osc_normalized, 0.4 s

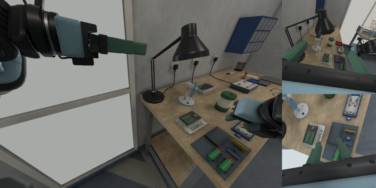R 496 -235 175, 59 -11 -80, -33 -94 -12, 40. L 442 117 395, 68 -71 -17, -72 -70 2, 110. Base. Camera 210 23 422, 81 21 -55, 26 -97 0

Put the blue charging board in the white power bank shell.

[-0.022, -0.115, -0.336, 0.034, 0.262, -0.374, 0.27, 0.000, 0.000, 0.000, 0.000, 0.000, 0.000, -1.00, 0.000, 0.000, 0.000]
